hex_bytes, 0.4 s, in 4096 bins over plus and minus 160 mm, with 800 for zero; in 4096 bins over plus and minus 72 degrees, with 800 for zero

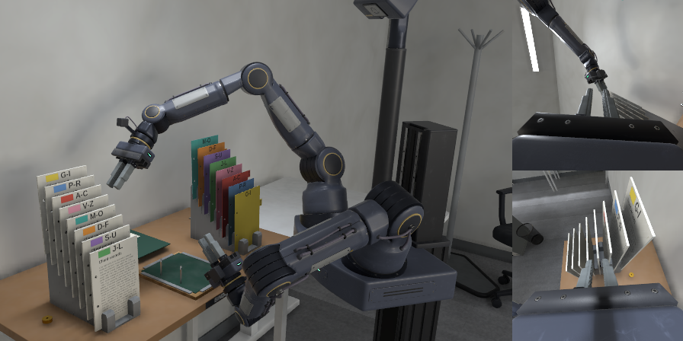R -367 417 1309, -39 71 -59, -82 2 57, 18. L -117 566 1290, -58 -71 40, -58 71 40, 18. Base. Camera 746, 1 27 96, 100 -4 0

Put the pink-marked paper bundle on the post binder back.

8037F3838800800800D65800800800800800800D5C800800800
